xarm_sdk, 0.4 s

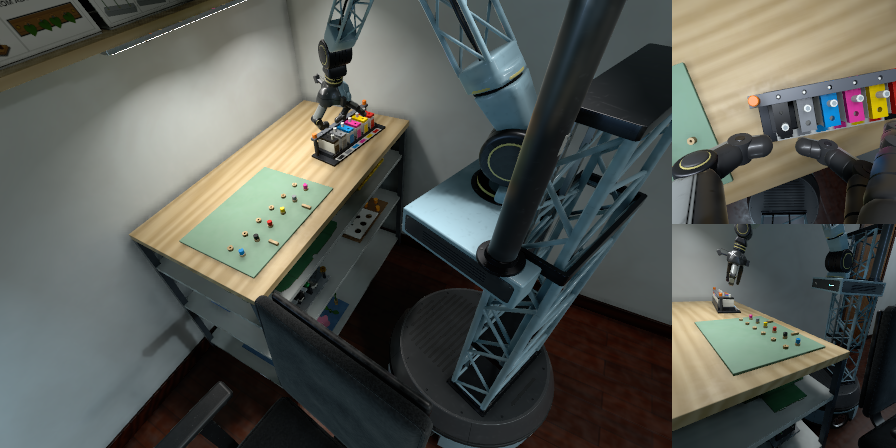R 728 29 969, 25 -2 -97, -4 -100 1, 26, tips 0 -26 157, 30 124 157, 0 24 160, -30 125 157. Base. Camera -237 684 1606, 60 -38 -70, -61 -79 -9
arm.set_servo_cartesian([728.4, 28.9, 968.8, 179.2, -14.6, -1.8])
arm.set_gripper_position(147)
arm.move_thumb(0.0, -25.7, 157.4)
arm.move_index(30.3, 124.5, 157.2)
arm.move_middle(0.0, 24.0, 159.9)
arm.move_ring(-30.3, 124.5, 156.7)
base.move(0.0, 0.0, 0.0)

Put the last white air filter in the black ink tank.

arm.set_servo_cartesian([731.2, 28.8, 969.0, 180.2, -0.6, 9.7])
arm.set_gripper_position(149)
arm.move_thumb(0.0, -26.0, 157.5)
arm.move_index(30.3, 124.6, 157.4)
arm.move_middle(0.0, 24.0, 159.8)
arm.move_ring(-30.3, 124.2, 156.6)
